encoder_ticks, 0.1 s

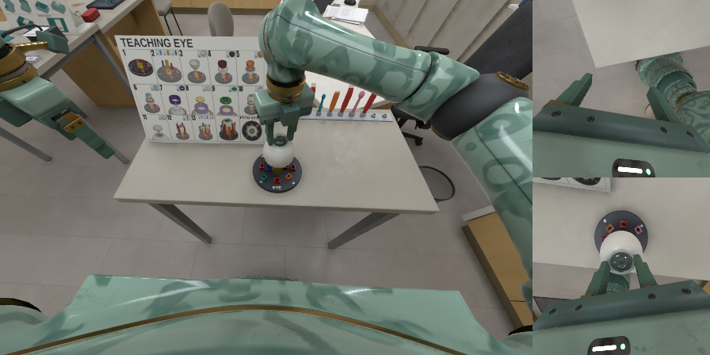R joints 93 14 -77 95 129 -127 104, 472 -20 154, 1 0 -100, 34 -94 0, 42. L joints 130 78 -105 123 146 -123 63, 382 360 221, -1 0 -100, -42 -91 1, 96. Torso joints 279. Base. Camera 158 3 479, 52 2 -86, 4 -100 0
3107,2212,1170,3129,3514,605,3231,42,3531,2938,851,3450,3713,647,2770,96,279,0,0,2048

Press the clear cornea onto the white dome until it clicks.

3105,2212,1169,3125,3516,605,3229,32,3531,2938,851,3450,3713,647,2770,96,280,0,0,2048
